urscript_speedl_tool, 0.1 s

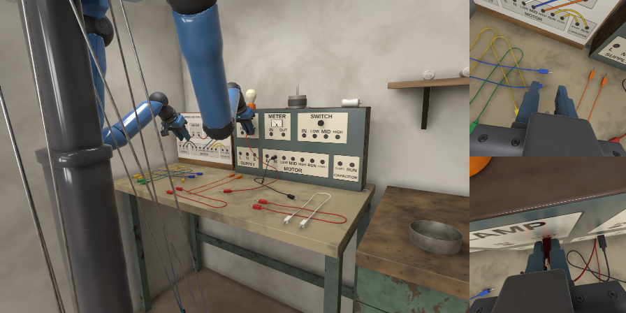R 65 150 1211, 34 81 47, 81 0 -59, 12. L -239 160 1183, 28 74 61, 91 0 -42, 26. Base. Camera 373, -1 22 98, 100 5 0

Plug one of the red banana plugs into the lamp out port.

speedl(in_tool([-0.001, -0.002, 0.003, 0.01, -0.03, 0.00]), a=5) # right
rq_move(183) # right
speedl(in_tool([0.000, 0.000, 0.000, 0.00, 0.00, 0.00]), a=5) # left
rq_move(184) # left
set_base([-0.004, 0.000, 0.00])
